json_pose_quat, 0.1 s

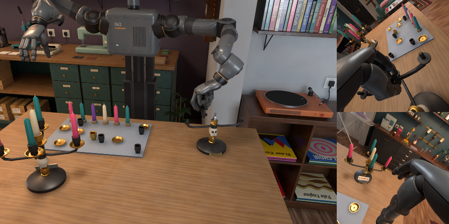R 523 -299 1254, 15 13 -98, 99 -8 14, 96, tips 17 -13 122, 29 106 123, 6 107 125, -18 107 121. L 509 401 1071, 0 -1 -100, -22 98 -1, 21, tips 16 -27 123, 25 -64 124, 6 -65 125, -13 -42 57. Camera 1568 350 1557, -89 -8 -44, -11 99 3
{"right": {"position": [0.523, -0.299, 1.254], "rotation": [0.004, 0.727, 0.680, 0.100], "gripper": 0.096, "thumb": [0.017, -0.013, 0.122], "index": [0.029, 0.106, 0.123], "middle": [0.006, 0.107, 0.125], "ring": [-0.018, 0.107, 0.121]}, "left": {"position": [0.509, 0.401, 1.071], "rotation": [0.000, 0.108, -0.994, 0.005], "gripper": 0.021, "thumb": [0.016, -0.027, 0.123], "index": [0.025, -0.064, 0.124], "middle": [0.006, -0.065, 0.125], "ring": [-0.013, -0.042, 0.057]}}

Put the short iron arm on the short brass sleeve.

{"right": {"position": [0.522, -0.299, 1.254]}, "left": {"position": [0.515, 0.442, 1.076], "rotation": [-0.001, 0.166, -0.986, 0.006], "gripper": 0.007, "thumb": [0.018, -0.046, 0.118], "index": [0.024, -0.056, 0.122], "middle": [0.006, -0.055, 0.121]}}
